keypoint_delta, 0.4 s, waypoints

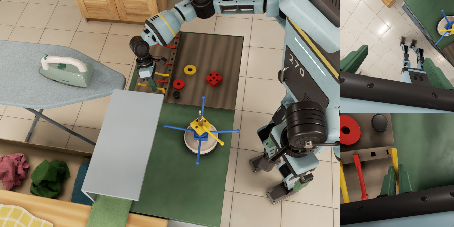R -190 1239 843, 18 91 -37, -8 -36 -93, 7. L 200 804 302, 0 100 0, -37 0 93, 110. Base. Camera 1323, -8 87 49, 100 10 0

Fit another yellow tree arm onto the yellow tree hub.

R528428474509497501517502514 L500500500 B500500500
